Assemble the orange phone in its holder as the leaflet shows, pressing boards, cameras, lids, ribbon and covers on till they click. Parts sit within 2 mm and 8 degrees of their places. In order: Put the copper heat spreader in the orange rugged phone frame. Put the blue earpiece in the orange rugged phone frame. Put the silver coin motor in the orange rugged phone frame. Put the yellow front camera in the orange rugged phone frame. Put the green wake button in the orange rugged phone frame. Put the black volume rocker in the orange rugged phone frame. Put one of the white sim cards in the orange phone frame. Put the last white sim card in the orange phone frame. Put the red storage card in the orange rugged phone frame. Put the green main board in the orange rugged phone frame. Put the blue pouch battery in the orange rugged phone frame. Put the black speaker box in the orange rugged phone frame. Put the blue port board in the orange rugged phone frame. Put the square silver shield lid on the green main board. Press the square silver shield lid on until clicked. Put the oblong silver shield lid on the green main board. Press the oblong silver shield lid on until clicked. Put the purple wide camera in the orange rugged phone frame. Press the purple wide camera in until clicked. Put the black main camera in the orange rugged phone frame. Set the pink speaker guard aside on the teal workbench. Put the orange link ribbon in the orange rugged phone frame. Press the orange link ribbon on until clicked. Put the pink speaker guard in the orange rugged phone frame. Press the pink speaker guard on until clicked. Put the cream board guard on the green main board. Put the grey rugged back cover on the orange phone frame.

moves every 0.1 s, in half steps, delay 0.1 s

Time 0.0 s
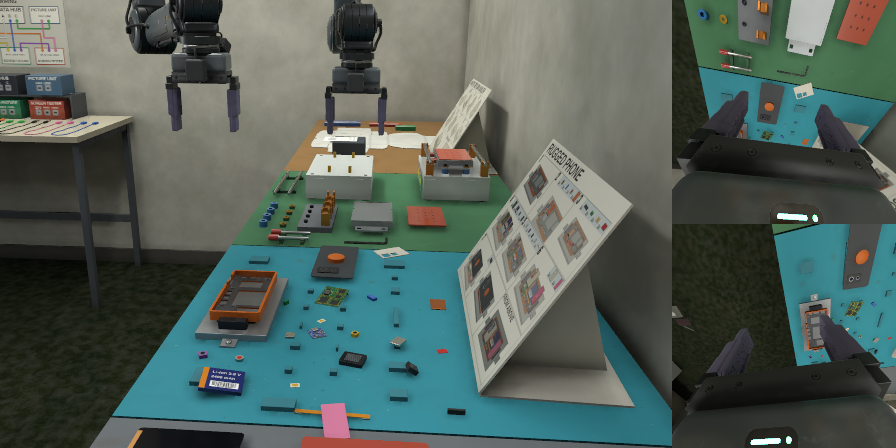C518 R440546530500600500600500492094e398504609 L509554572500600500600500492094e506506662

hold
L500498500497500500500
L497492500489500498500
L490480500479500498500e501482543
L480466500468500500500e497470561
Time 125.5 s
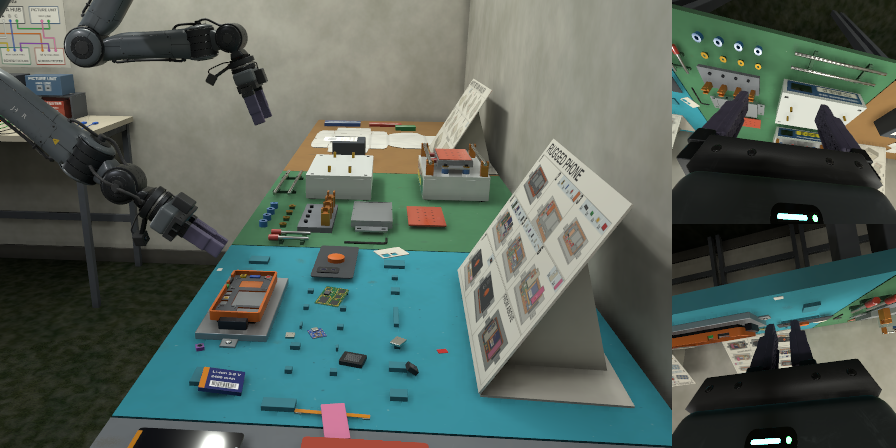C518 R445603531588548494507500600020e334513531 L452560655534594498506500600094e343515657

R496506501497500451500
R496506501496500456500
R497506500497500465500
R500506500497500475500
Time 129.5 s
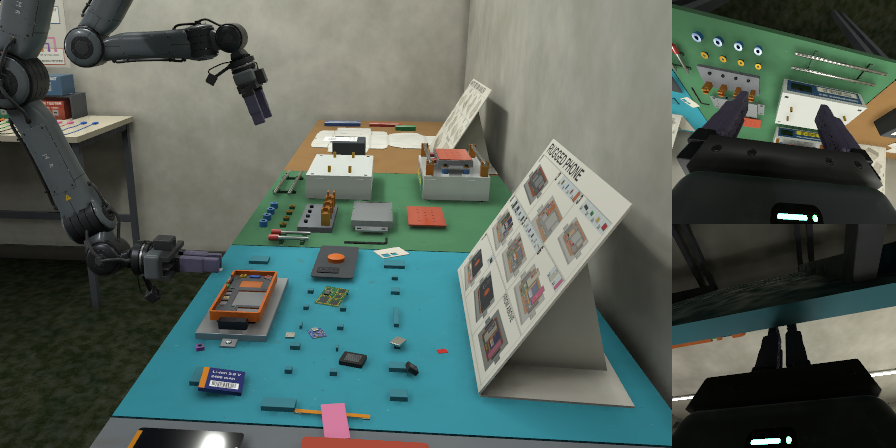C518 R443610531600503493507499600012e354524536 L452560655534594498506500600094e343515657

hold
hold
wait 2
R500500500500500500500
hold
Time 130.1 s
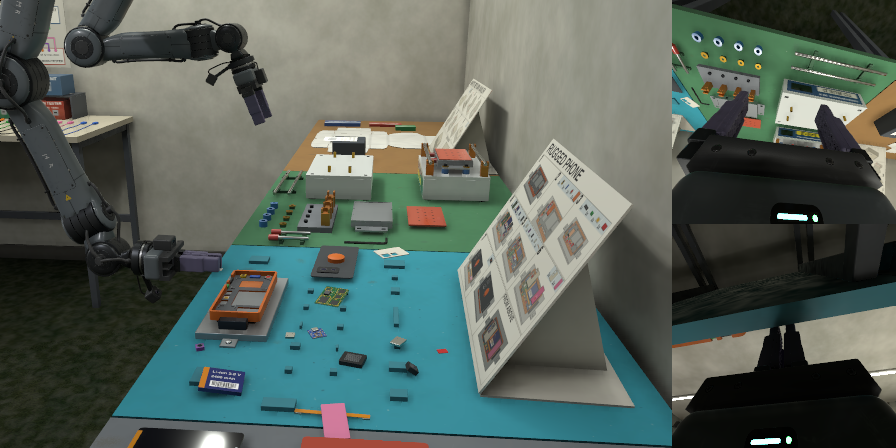C518 R443610531600503493507499600008e354524536 L452560655534594498506500600094e343515657

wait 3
R500500500500500500497
R500496500
R500490500
R498484501
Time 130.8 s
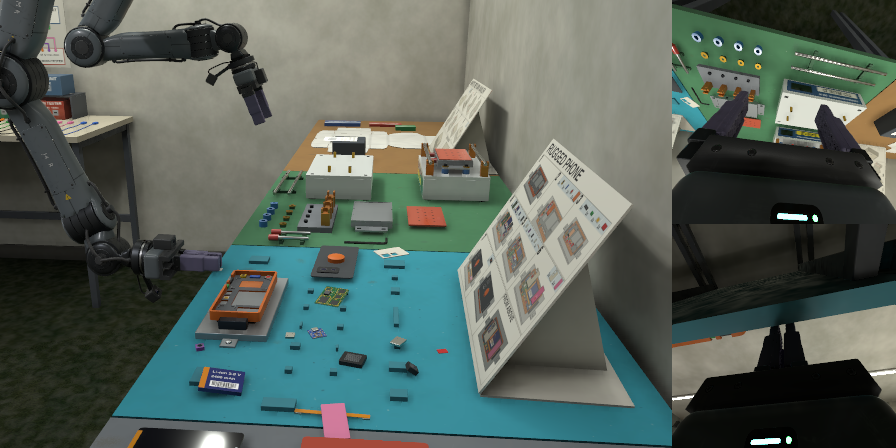C518 R444609531600503493507499600007e353524536 L452560655534594498506500600094e343515657

R500480500
R500484500501500504500
R502490499501500509500
R502488499501500519500
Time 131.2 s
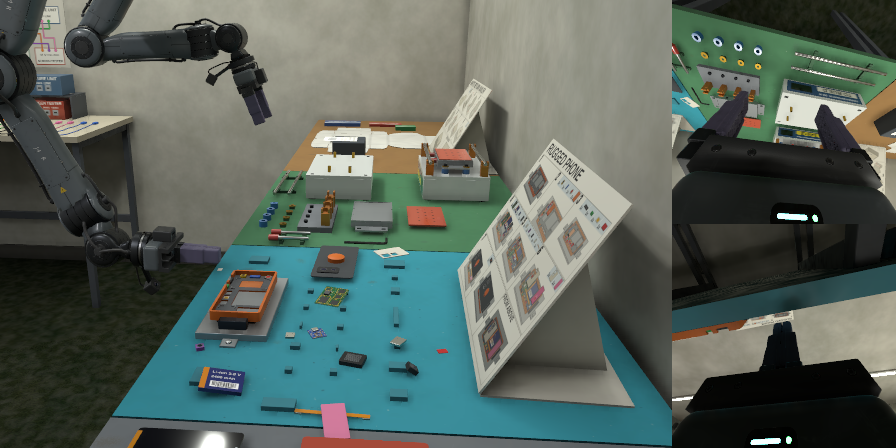C518 R444606531600506493507499600000e349522535 L452560655534594498506500600094e343515657

R504484499502500530500
R504478499504500544500
R507472500504500554500
R507468500506500560500
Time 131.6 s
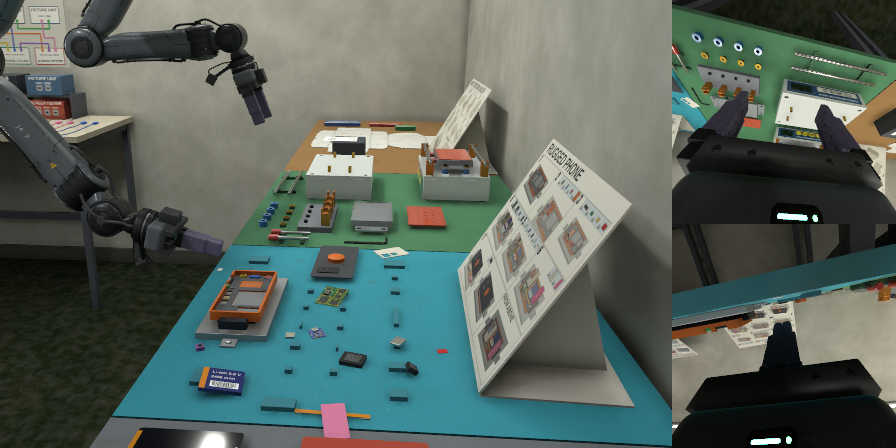C518 R445601530593537493508500600000e334513531 L452560655534594498506500600094e343515657

R508466501505500563500
R509466499505500563500
R509468499507500564500
R507468500505498565500
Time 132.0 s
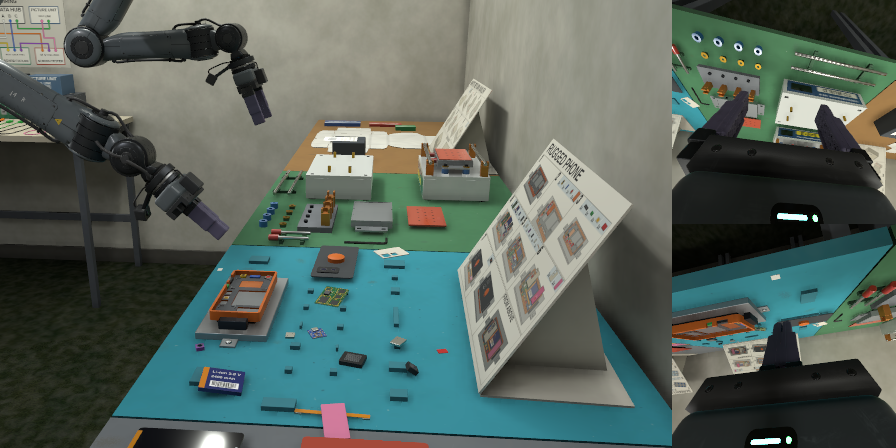C518 R446593530565576495508499600000e331510527 L452560655534594498506500600094e343515657

R508468501504496564500
R508470501498484563500
R509470499493466559500
R508474497489440550500
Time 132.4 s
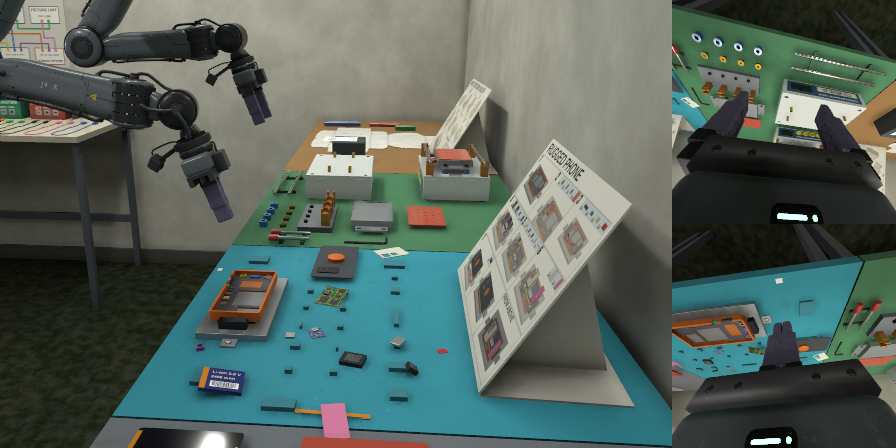C518 R448586530525597499494503600000e345520530 L452560655534594498506500600094e343515657

R504484499489420540500
R503492500491408526500
R503496500493402515500
R501500502496402508500
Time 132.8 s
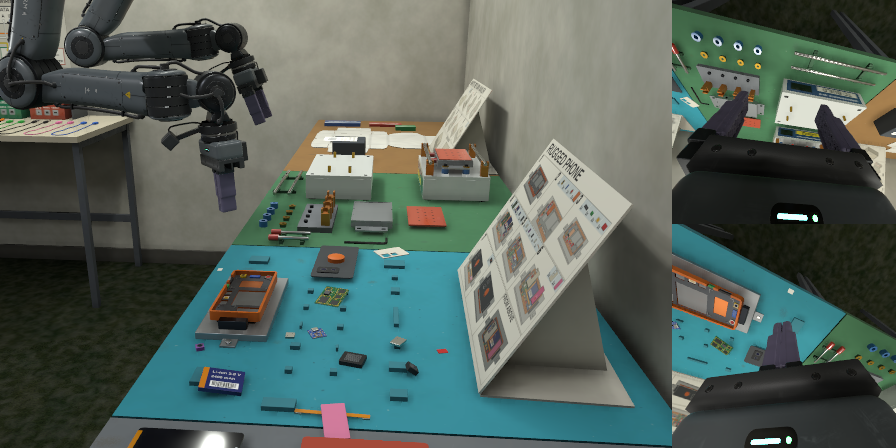C518 R449583530505600499432504573000e360526546 L452560655534594498506500600094e343514657

R501500502495406503500
R501500502496416501500
R500502500498430501500
R501502502500452500500
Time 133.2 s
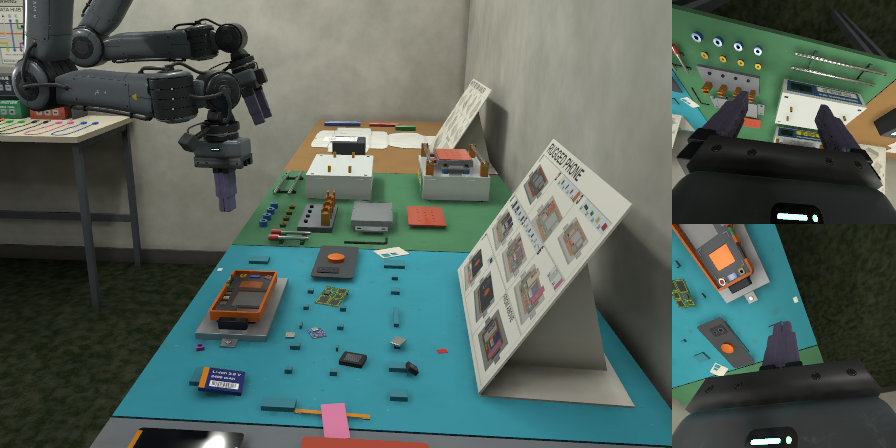C518 R449583530504600499402504518000e365527549 L452560655534594498506500600094e343515657

R501500502500476500500
R499500498498492501500
R500500500
R500500500500500500500
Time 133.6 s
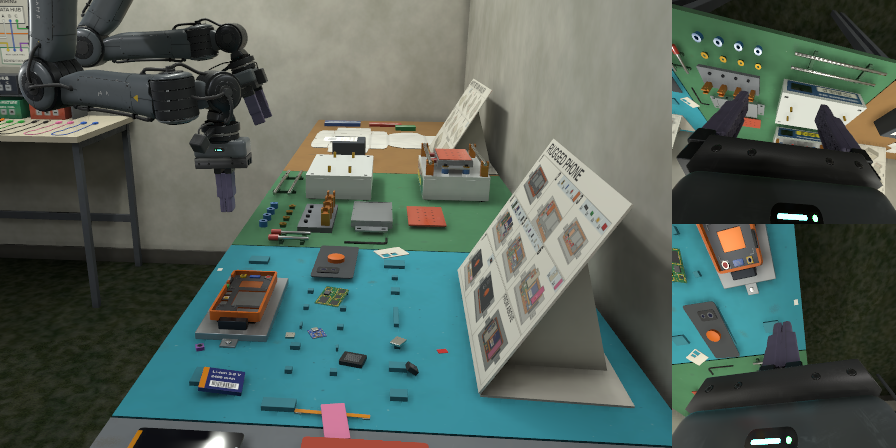C518 R449583530504600499400504507000e366527550 L452560655534594498506500600094e343515657

hold
hold
hold
R500508500e496508498 L500510500e500510500
R500524500e496524498 L500524500e500524500
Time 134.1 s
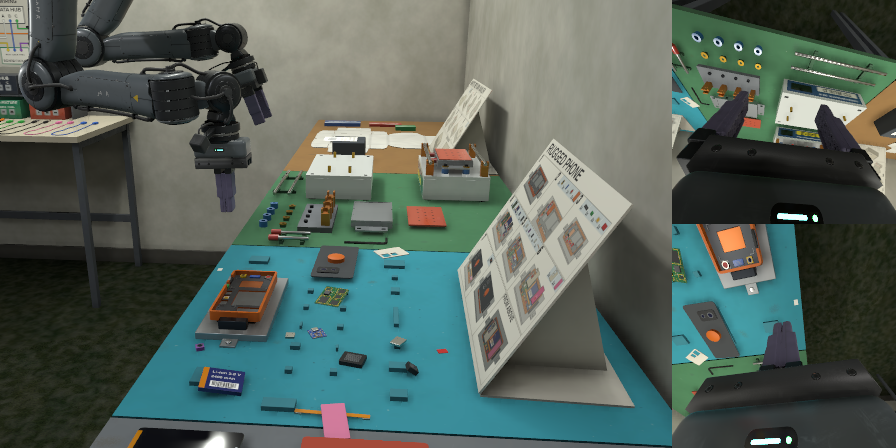C518 R449583530504600500400504507000e365527550 L452560655534594498506500600094e343515657

R500540500e497538495 L500540500e500538503
R500550500e496544488 L500548500e499542506
R499552498e497544485 L500552500e499542506
R498546501e498542494 L500546500e500540503
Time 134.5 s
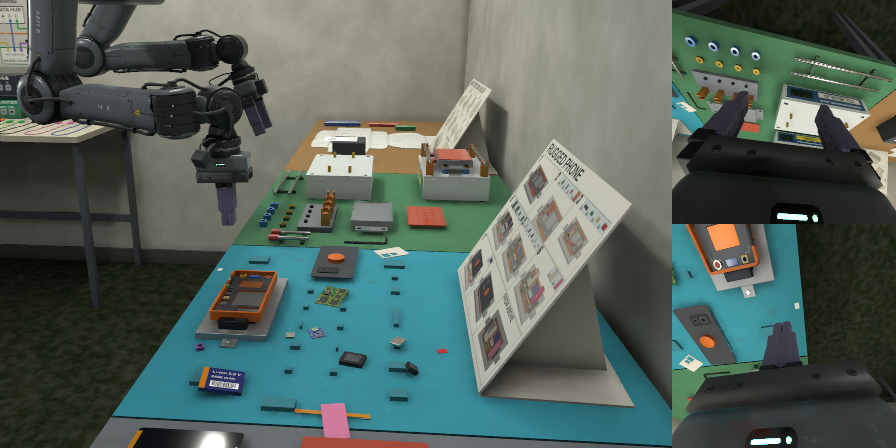C518 R449593530504600499400504507000e365536547 L452570655534594498506500600094e343524658

R500542503e498540501 L500540500e500540500
R500538500e501540504 L500538500e500540500
R500532500e503538515 L498532501e500540497
R500518500e505528521 L500518500e501532492
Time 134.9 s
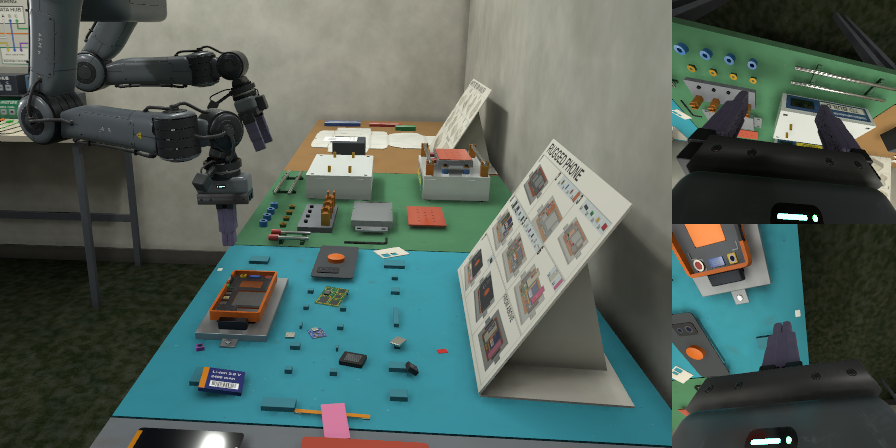C518 R449602530504600499400504507000e365545548 L452579655534594498506500600094e343533658

Re502512513 Le500514493
hold
hold
R500500500
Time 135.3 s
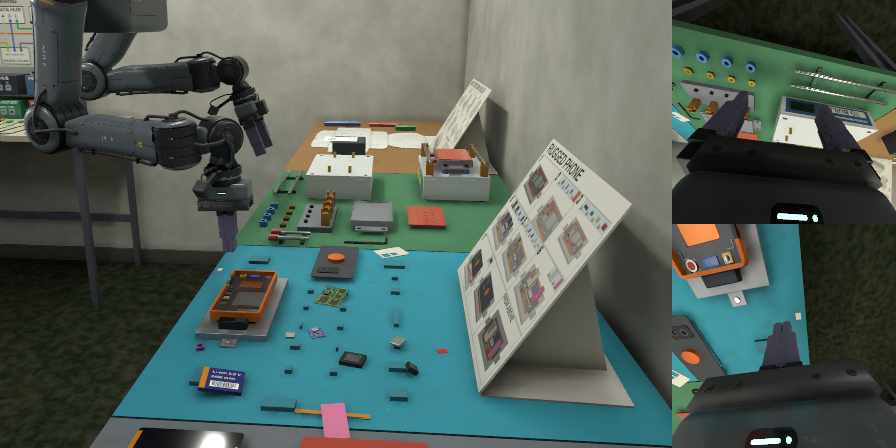C518 R449603530504600500400504507000e365547550 L452580655534594498506500600094e343535657

hold
R500504500
R497512500
R496520501
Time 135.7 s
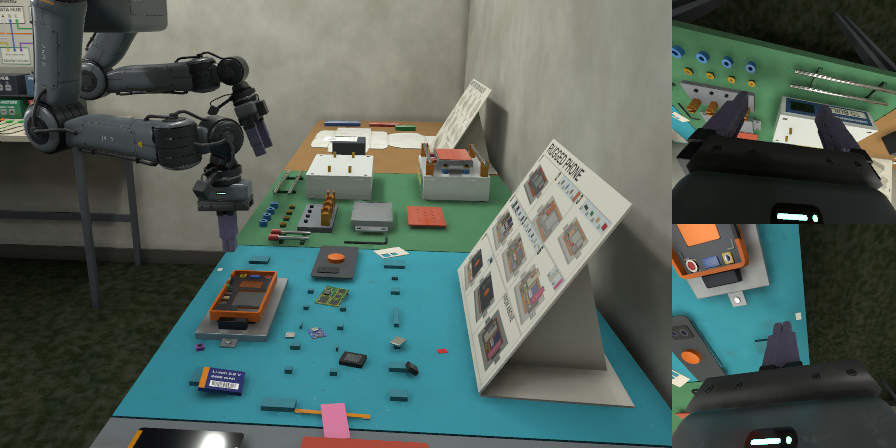C518 R449604530504600500400504507000e365547548 L452580655534594498506500600094e343535657

R496528501
R496532501
R496530501
R498524501
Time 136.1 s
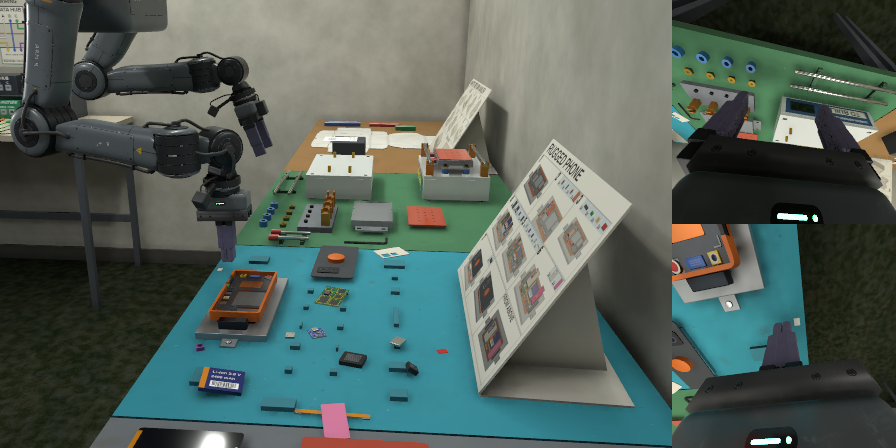C518 R448610530504600499400504507000e362547538 L452580655534594498506500600094e343535657

R500518500
R500512500
R500508500
hold
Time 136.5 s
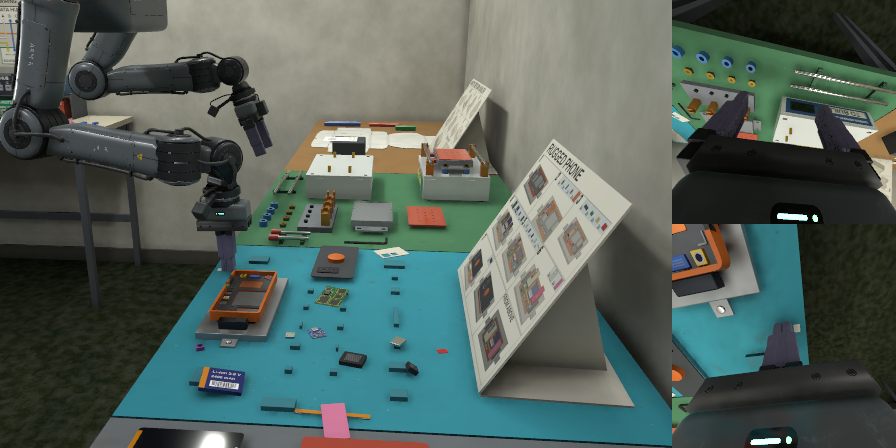C518 R447613531504600499400504507000e362547533 L452580655534594498506500600094e343535657

R500502500
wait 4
R500500500
hold
hold
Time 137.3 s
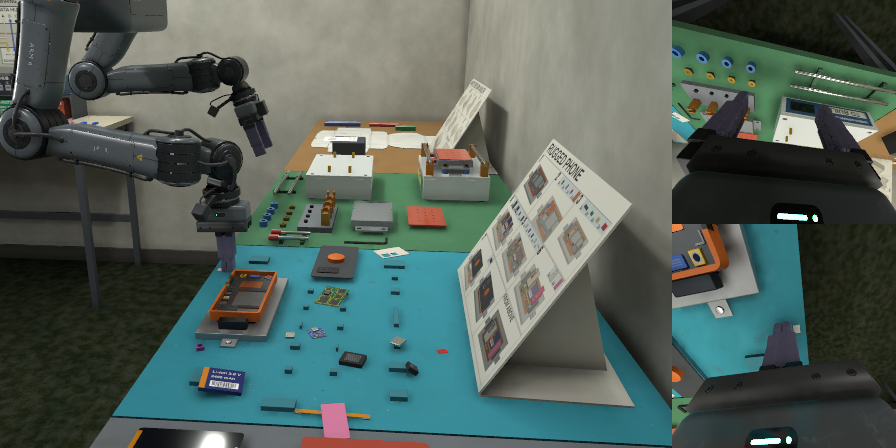C518 R447613531504600500400504507000e362547533 L452580655534594498506500600094e343535657

R500500500500498500500
R500500500500494500500
hold
R497500500
R496500501
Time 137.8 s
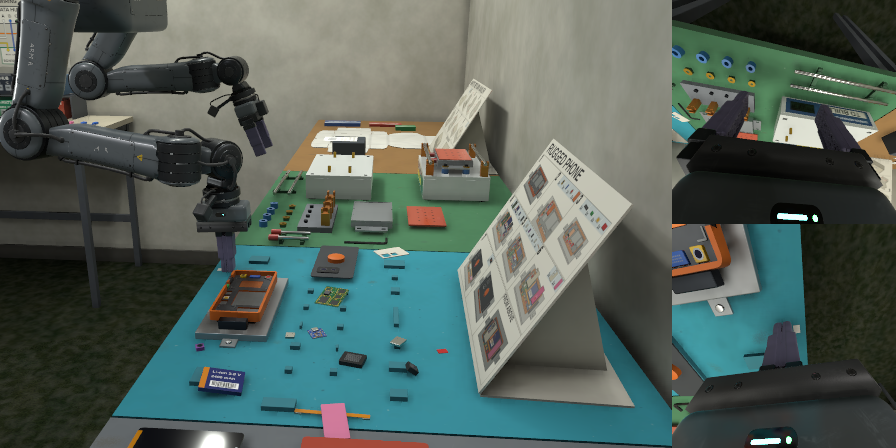C518 R447613531504600500400504504000e362547533 L452580655534594498506500600094e343535657

R491500501
R491500501
R490500500
R493500500
